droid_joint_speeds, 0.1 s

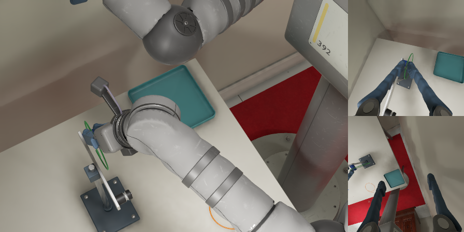R joints 102 -16 66 101 11 150 48, 412 -469 1193, 0 0 -100, -36 -93 0, 124. L joints 86 5 -79 85 -123 76 -35, 556 -211 1053, 22 -55 -81, -97 -1 -26, 8. Camera 703 263 2104, -25 -35 -90, -79 61 -2

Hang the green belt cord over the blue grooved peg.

[0.00, 0.00, 0.00, 0.00, 0.00, 0.00, 0.00, 0.00, 0.13, 0.24, 0.08, 0.37, 0.05, 0.16, 0.10, 0.93]
